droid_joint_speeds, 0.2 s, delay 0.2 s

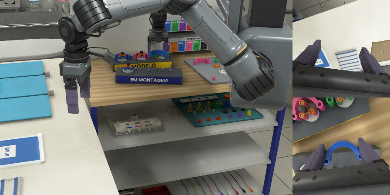R joints -29 125 5 88 -64 16 4, 449 -629 132, 5 -24 -97, -98 -21 0, 78. L joints 138 -6 126 78 74 53 -153, 529 414 305, 0 0 -100, 0 100 0, 94. Torso joints 380. Base. Camera 190 1344 770, 14 -90 -42, -99 -17 2

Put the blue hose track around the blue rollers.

[-0.59, 0.49, 0.39, -0.48, 0.08, 0.33, 0.35, 0.23, 0.00, 0.00, 0.00, 0.00, 0.00, 0.00, 0.00, 0.00, 0.000, 0.000, 0.000, 0.00]
